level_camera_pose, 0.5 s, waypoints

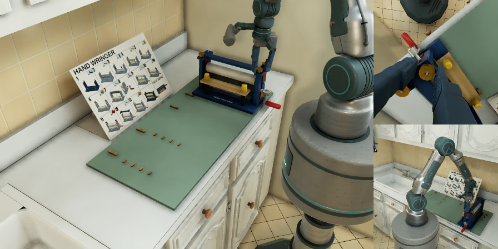R 264 654 1247, -5 100 -1, -100 -5 -5, 33. Base. Camera 852, -1 60 80, 100 2 0
R566663562495600499400495495033 B500500500

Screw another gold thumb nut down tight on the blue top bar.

R568664559498600495462495408033
